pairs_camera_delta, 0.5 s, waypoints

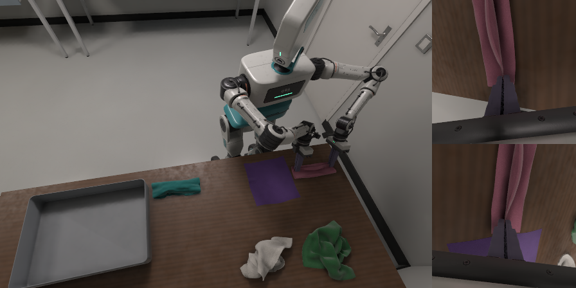R 454 138 1191, 2 85 53, 18 52 -84, 2. L 660 115 1222, 2 85 53, -19 -52 84, 2. Base. Camera 1888, 6 -51 -86

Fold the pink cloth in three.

R: position x=-1 y=-3 z=+0 grip=+14 | L: position x=+0 y=-3 z=-1 grip=+15 | base forward=+0 left=+0 turn_left=+0.0
